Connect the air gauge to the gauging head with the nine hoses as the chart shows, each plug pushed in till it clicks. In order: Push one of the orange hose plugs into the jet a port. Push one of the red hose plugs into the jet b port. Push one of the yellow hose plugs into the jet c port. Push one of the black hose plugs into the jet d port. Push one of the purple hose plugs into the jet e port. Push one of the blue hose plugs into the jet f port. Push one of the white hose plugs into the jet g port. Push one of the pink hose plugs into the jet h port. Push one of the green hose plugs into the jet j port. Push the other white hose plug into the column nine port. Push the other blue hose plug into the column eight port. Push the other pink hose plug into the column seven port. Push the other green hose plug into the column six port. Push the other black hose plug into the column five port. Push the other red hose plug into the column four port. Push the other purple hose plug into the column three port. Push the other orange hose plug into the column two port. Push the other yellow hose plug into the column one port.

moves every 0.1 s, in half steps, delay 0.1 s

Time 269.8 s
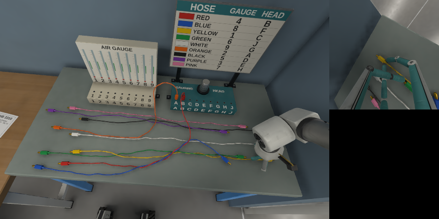C557 R618667298549587501413549498043t500553654i513507700m487508700e578535237

R504520501
R498512499
R498504499
Ri500502500m498501500
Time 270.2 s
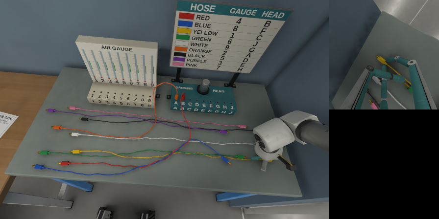C557 R619670299548588501412548498042t500553654i513506699m488507699e579539238

Ri500503500m497503500
Ri501505500m497504500
R498502499i501506501m496505501
Ri501507502m496505502
Ri502508503m496506504
Ri486493497m514492497
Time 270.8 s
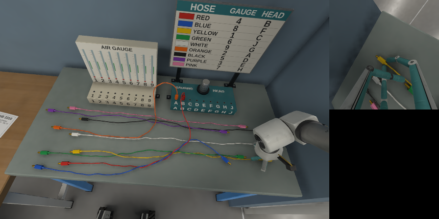C557 R620670299548588501412548498043t500553654i513507699m487507698e579539238

Ri481490495m518490495
Ri485491496m515491496
Ri487497497m514497496
Ri487500497m514500497
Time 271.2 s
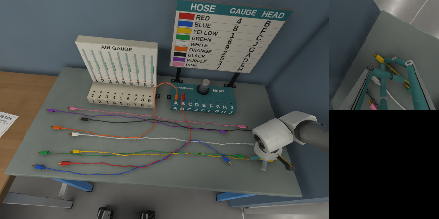C557 R620671299548588501412548498033t500553654i507500698m492500698e579539238

Rm514500496
hold
hold
hold
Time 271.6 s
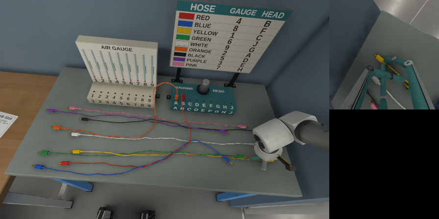C557 R620671299548588501412548498033t500553654i507501699m492501699e579539238

hold
R496488499
R491476504
R482454512499504506500
R472434523500510516500
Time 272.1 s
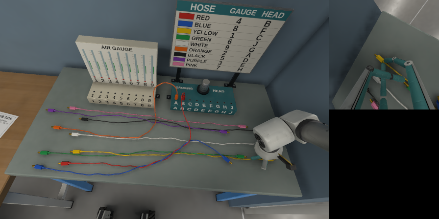C557 R619669299548588501412548498033t500553654i507502700m492501699e579538238

R461414538501520531500
R448404549504528544500
R434404562507536558500
R424414569511540565500
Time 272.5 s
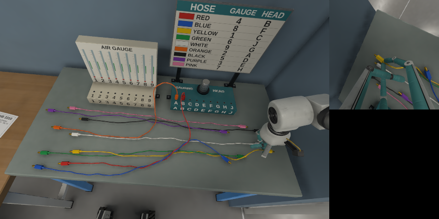C557 R611655306530595498405530510033t500553654i507502700m492501699e581537232

R418428572515542564500
R414444573516542562500
R412456572522540561500
R411468570526538560500
